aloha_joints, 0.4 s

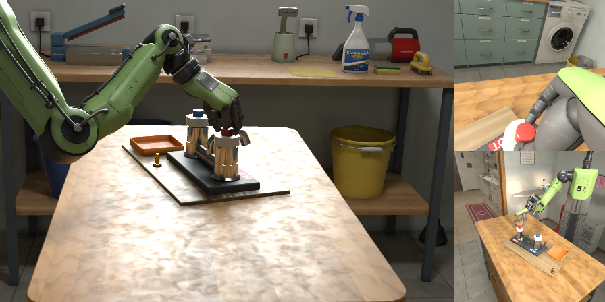R joints 17 30 111 -98 80, 541 -379 140, 36 11 -93, 28 -96 0, 14, tips 15 26 124, 15 66 125, 6 44 75, -10 40 66. Torso joints 780. Base. Camera -503 -1512 547, 65 70 -28, 74 -67 4
[0.297, 0.530, 1.944, -1.718, 1.396, 0.15, 0.015, 0.026, 0.124, 0.015, 0.066, 0.125, 0.006, 0.044, 0.075, -0.010, 0.040, 0.066, 0.780, 0.000, 0.000, 0.000]

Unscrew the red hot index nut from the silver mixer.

[0.335, 0.515, 1.913, -1.752, 1.286, 0.09, 0.015, 0.030, 0.124, 0.015, 0.064, 0.125, 0.006, 0.044, 0.074, -0.010, 0.040, 0.066, 0.780, 0.000, 0.000, 0.000]
